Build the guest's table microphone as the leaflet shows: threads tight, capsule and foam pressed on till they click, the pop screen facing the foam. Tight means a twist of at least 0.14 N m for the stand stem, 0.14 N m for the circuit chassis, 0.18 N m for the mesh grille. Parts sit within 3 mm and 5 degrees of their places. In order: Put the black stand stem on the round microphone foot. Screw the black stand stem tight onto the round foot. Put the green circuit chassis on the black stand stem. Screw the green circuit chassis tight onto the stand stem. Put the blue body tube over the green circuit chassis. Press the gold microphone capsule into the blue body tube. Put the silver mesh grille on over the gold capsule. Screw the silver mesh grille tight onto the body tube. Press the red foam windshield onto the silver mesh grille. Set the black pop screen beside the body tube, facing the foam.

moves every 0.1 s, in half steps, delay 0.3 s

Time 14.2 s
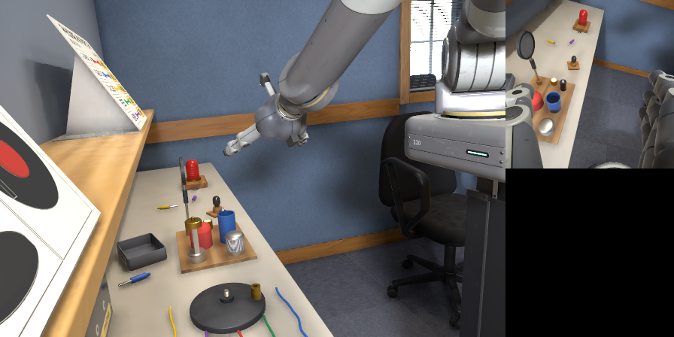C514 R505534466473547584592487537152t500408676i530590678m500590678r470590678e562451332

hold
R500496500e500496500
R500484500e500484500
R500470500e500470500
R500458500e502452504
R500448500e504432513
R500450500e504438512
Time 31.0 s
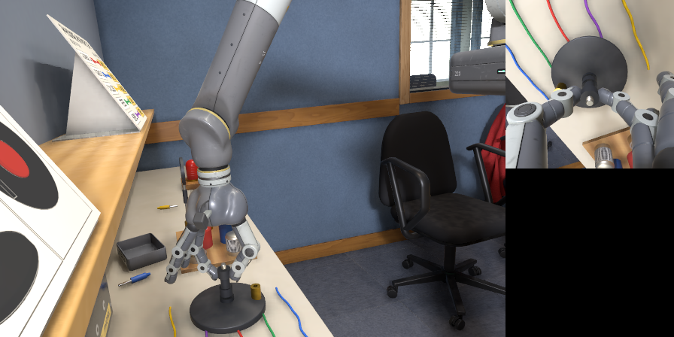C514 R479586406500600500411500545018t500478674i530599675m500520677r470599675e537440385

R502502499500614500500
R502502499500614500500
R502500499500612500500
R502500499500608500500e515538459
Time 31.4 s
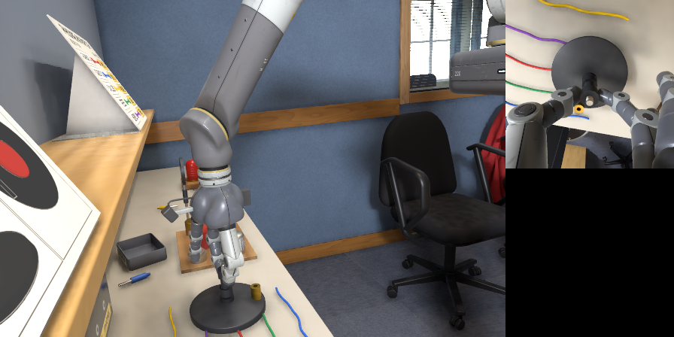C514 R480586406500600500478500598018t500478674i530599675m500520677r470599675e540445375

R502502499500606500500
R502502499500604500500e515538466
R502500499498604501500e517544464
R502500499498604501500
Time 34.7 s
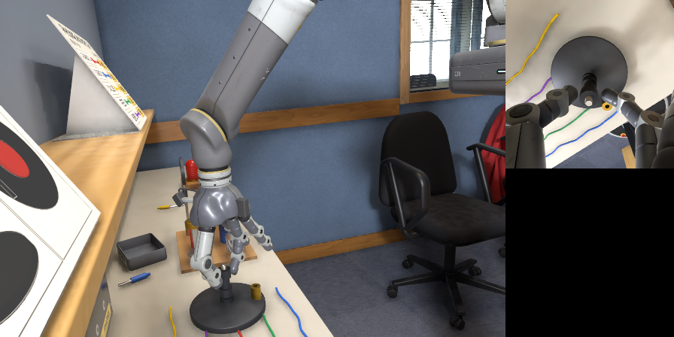C514 R480587406500600500535500594033t500471676i530619662m500527678r470619662e541447373

R500500500500388500500i500502499r500502499
R500500500498388501500
R500500500499388498500
R500498500500388500500
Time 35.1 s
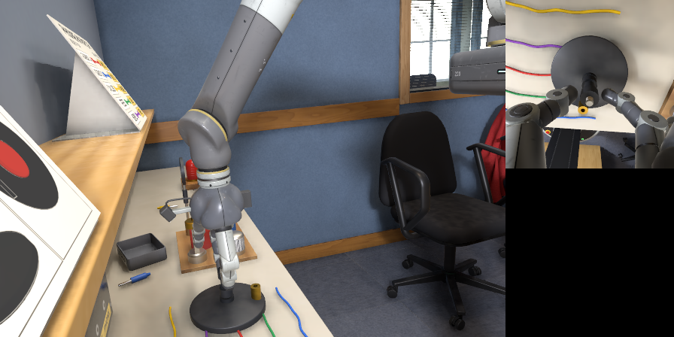C514 R480587405500600500451500587033t500471676i530624657m500527678r470624657e538441383

R500500500500388500500e492486543
R500498500500388500500
R500500500500388500500
R500500500499390498500
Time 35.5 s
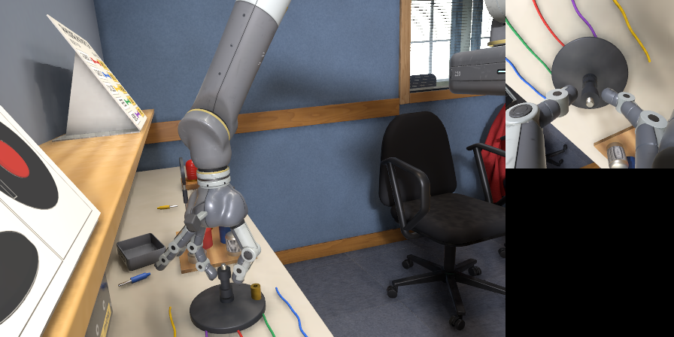C514 R480587405500600500402500519033t500471676i530625657m500527678r470625657e535437394

R500500500500390497500
R500498500500388500500
R502500499500388500500
R503500500500390500500e497500537
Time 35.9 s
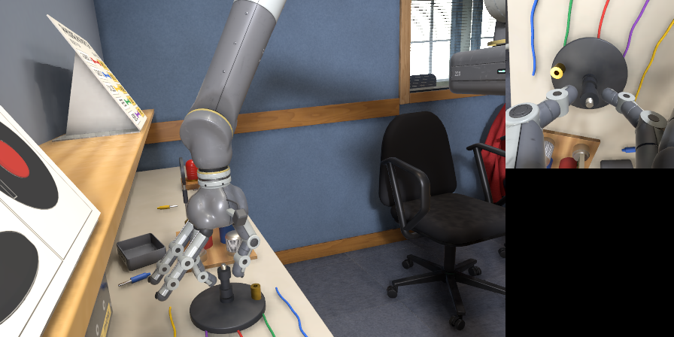C514 R479587405500600500422500437033t500471676i530625657m500527678r470625657e534435404

R501500502500390500500
R500500500500388500500
R500500500500400500500
R500500500500442500500
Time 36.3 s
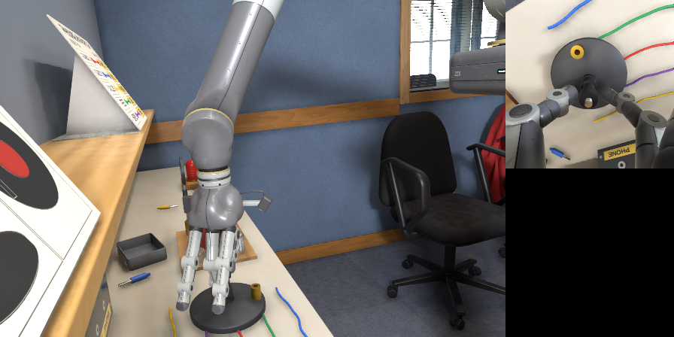C514 R480587405500600500487500401033t500471676i530625657m500527678r470625657e533435411

R500500500500482500500
hold
hold
Rt500505500m500496500
